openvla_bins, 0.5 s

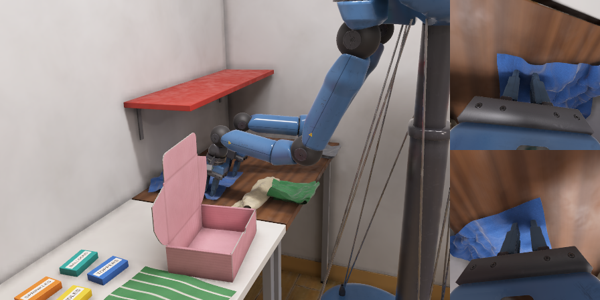R 24 90 1749, -20 89 41, 86 36 -35, 25. L -60 150 1574, -20 89 41, -88 -35 32, 26. Base. Camera 642, -5 -95 -31

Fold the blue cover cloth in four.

149 126 134 123 123 117 68 145 129 126 124 131 120 61 128 128 128
